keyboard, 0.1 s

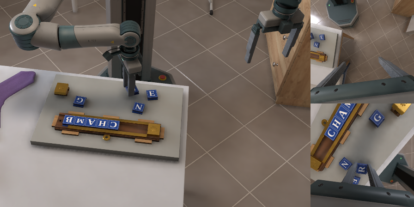R -34 1064 1032, 0 100 0, -37 0 93, 40. L 421 815 969, 0 100 0, 96 0 28, 128. Base. Camera 1133, 5 74 67, 100 -6 0

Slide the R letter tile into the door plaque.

R> a18 r2 s10 e2 x10
